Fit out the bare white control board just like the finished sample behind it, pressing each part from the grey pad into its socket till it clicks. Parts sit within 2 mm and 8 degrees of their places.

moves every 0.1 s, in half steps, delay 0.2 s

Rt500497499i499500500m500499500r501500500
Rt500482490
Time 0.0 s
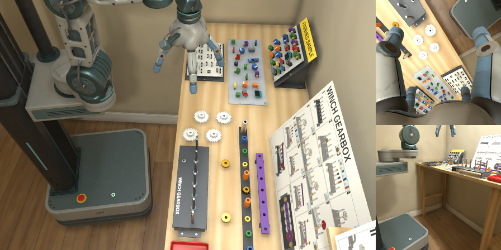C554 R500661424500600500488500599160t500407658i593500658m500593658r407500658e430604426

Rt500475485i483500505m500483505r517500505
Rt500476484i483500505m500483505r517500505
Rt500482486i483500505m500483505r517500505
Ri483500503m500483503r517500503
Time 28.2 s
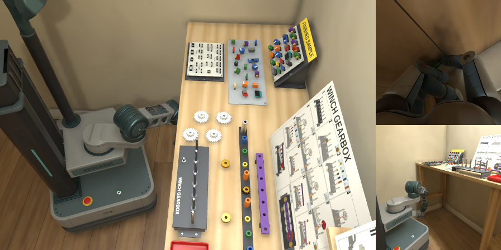C554 R492925549496587550492450586000t500513640i522500657m500479598r487500657e482802494

R502460490r502500500
R501454487r502500500
R501456487r502500500
R500466489
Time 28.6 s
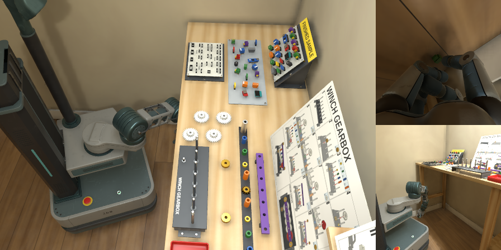C554 R493918547496587550492450586000t500513640i522500658m500479598r489500657e483793493

R500480494
hold
hold
hold
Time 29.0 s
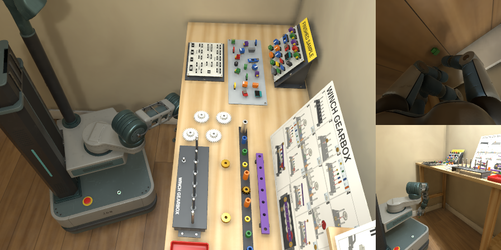C554 R493912545496587550492450586000t500513640i522500658m500479598r490500657e484788492

Ri499500500r498500500
Ri499500500
Ri501500500r498500500
Ri501500500r498500500
Rr498500500
Rr498500500
Rr498500500
Rr498500500
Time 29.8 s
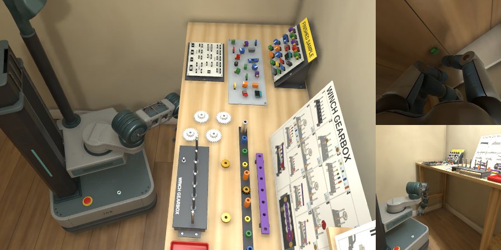C554 R493912545496587550492450586000t500513640i522500658m500479598r486500657e484788492

Rr498500500
Rr498500500
Rr498500500
Rr498500500
Rr498500500
Rr498500500
Rr498500500
Rr498500500
Rr498500500
Rr498500500
R500502500r497500500
R498514501
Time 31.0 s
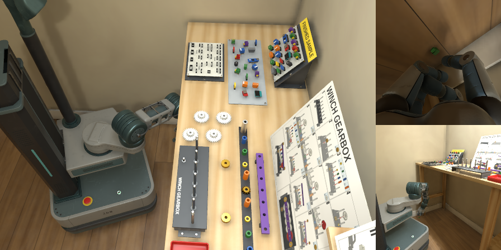C554 R493912545496587550492450586000t500513640i522500658m500479598r481500657e484788492

R494528502
R496538506
R499542509
R498538510
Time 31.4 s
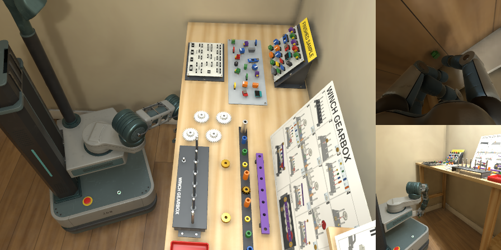C554 R492917546496587550492450586000t500513640i522500658m500479598r478500657e483794493

R498528510
R499518509
R500512506
R502508504
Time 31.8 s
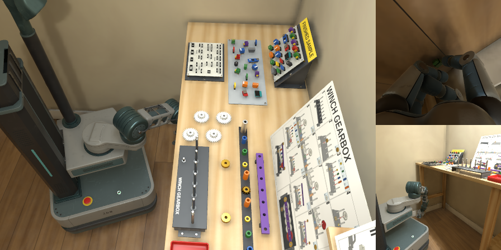C554 R491924548495587550492450586000t500513640i522500658m500479598r478500657e481801493

R499506503
hold
hold
hold
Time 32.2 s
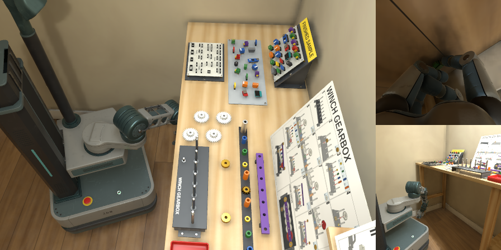C554 R492925549496587550492450586000t500513640i521500658m500479598r479500657e481803494

Ri498500500r502500500
hold
Ri498500500r502500500
Ri498500500r502500500
Ri498500500r502500500
Ri498500500r502500500
Ri498500500r502500500
Ri498500500r502500500
Ri498500500r502500500
Ri498500500r502500500
Ri498500500r502500500
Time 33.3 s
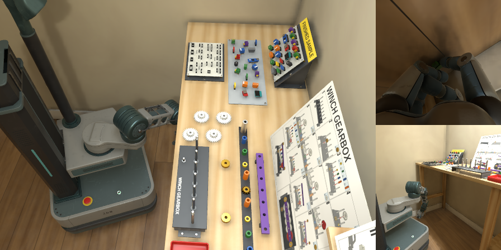C554 R492925549496587550492450586000t500513640i517500658m500479598r483500658e481803494

Ri498500500r502500500
hold
R500496500i498500500r502500500
R499488498
R500478496
R500468494
R502458488
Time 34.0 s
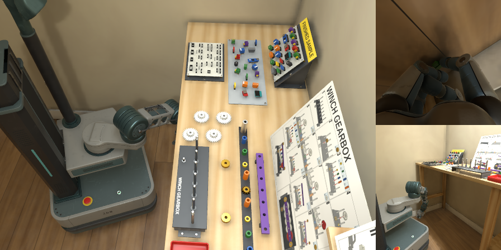C554 R491923548496587550492450586000t500513640i517500659m500479598r483500659e482800494

R501454487
R501460487
R501470491
R500486496
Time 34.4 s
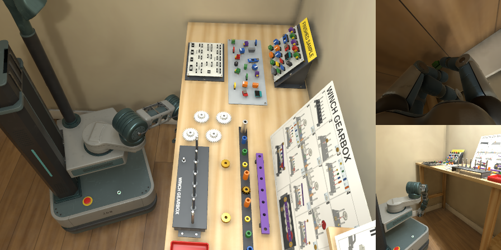C554 R492914546496587550492450586000t500513640i517500659m500479598r483500659e484790493

hold
hold
hold
R494496500
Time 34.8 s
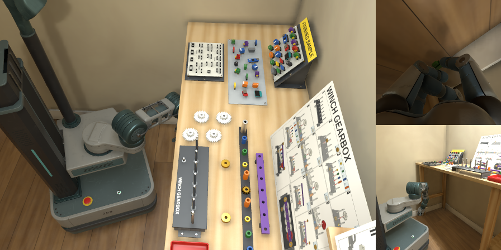C554 R492912545496587550492450586000t500513640i517500659m500479598r483500659e484788493

R484492502
R469486504
R457478505
R440468508
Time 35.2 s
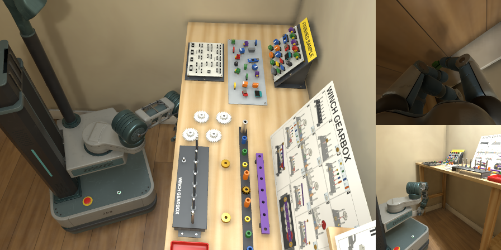C554 R488910545496587550492450586000t500513640i517500659m500479598r483500659e483785494

R428460510
R427450507
R431438505
R441428503
